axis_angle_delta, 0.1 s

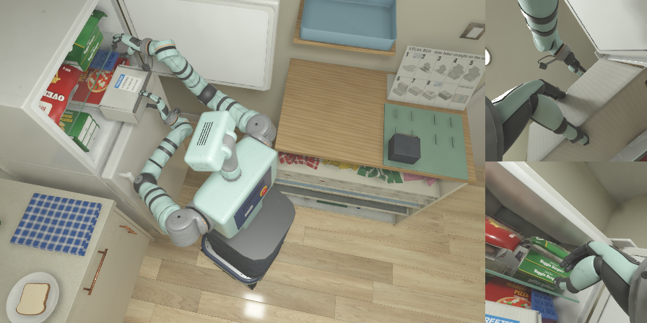R 628 -116 1396, 67 35 -65, 70 -2 71, 20, tips 12 23 104, 18 56 105, 3 56 106. L 525 -73 1235, 92 32 23, 20 13 -97, 66, tips 12 6 105, 17 -72 108, 3 -74 107. Base. Camera -263 324 2250, 26 -35 -90, -81 -58 -1

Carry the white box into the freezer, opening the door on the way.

right position: -0.1 0.1 0.1; gripper: 2.0; thumb: 0.0 0.0 0.0; index: 0.0 0.0 -0.1; middle: 0.0 0.0 0.0
left position: 0.2 0.1 0.0; rotation: 0.26 -0.97 0.02 0.7; gripper: 5.1; thumb: 0.2 -3.4 0.1; index: -0.2 1.3 0.0; middle: 0.1 1.0 -0.1
base: 0.0 0.0 0.0
